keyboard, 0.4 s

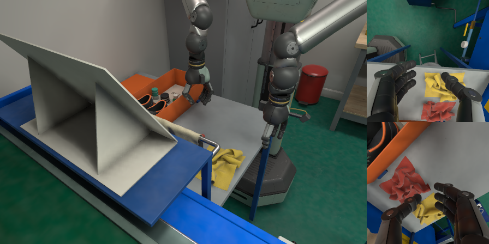R 29 536 832, 0 100 0, 94 0 34, 26, tips 0 -22 145, 23 21 147, 0 21 147, -23 21 146. L 264 569 626, -1 100 0, -59 0 -81, 52, tips 0 37 145, 23 -32 147, 0 -32 147, -23 -32 147. Base. Camera 711, -3 61 79, 100 5 0

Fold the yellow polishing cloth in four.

R> d24 f40 s40 q14 x3 thumb 0 2 -1 middle 0 -1 0 L> a22 f28 w6 x14 thumb 0 -5 0 index 0 5 0 middle 0 5 0 ring 0 5 0
